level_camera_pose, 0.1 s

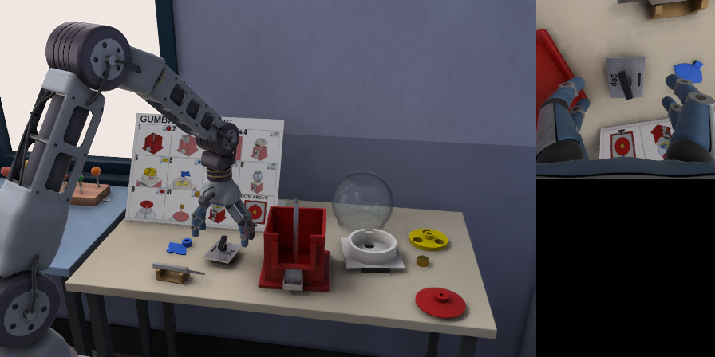R -120 656 1139, 0 100 0, -93 0 37, 114, tips 18 -66 147, 18 64 147, -18 65 147, -18 -66 147. Base. Camera 728, -1 41 91, 100 1 0
R470664535500600500407500537114t500500500i500500500m500500500r500500500 B500500500

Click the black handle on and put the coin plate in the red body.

R470666535500600499407500537108t500501500i500495500m500496500r500503500
